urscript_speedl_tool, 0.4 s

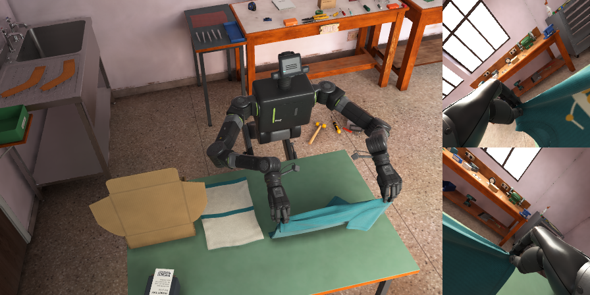R 145 1276 926, 6 94 -34, 18 -34 -92, 0, tips 16 39 124, 22 52 126, 8 51 126, -12 47 122, -28 49 109. L 557 1275 1003, 7 94 -34, -18 34 92, 0, tips 15 -39 125, 22 -54 126, 5 -54 127, -12 -46 122, -27 -49 109. Base. Camera 1499, -6 68 73, 100 8 0

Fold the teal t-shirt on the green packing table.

speedl(in_tool([-0.002, 0.069, -0.071, -0.19, -0.01, -0.01]), a=5) # right
rq_move(255) # right
set_thumb([0.000, 0.000, 0.000]) # right
set_index([0.000, 0.000, 0.000]) # right
set_middle([0.000, 0.000, 0.000]) # right
set_ring([0.000, 0.000, 0.000]) # right
set_little([0.000, 0.000, 0.000]) # right
speedl(in_tool([0.000, -0.067, -0.071, 0.21, 0.00, 0.00]), a=5) # left
rq_move(255) # left
set_thumb([0.000, 0.000, 0.000]) # left
set_index([0.000, 0.000, 0.000]) # left
set_middle([0.000, 0.000, 0.000]) # left
set_ring([0.000, 0.000, 0.000]) # left
set_little([0.000, 0.000, 0.000]) # left
set_base([0.000, 0.000, 0.000])
